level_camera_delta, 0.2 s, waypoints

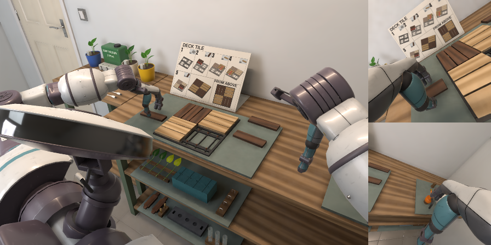R 326 477 503, 0 100 0, 86 0 51, 119, tips 21 -14 152, 30 130 154, 6 130 155. L -191 685 1095, 1 100 0, -55 1 -84, 50, tips 21 -23 153, 30 -93 154, 6 -93 155. Base. Camera 753, -3 57 82, 100 6 0

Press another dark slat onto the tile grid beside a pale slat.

R501499500500499500500t500500500i500500500m500500500 L491511524501499501501t500500500i500501500m500500500 B500500500
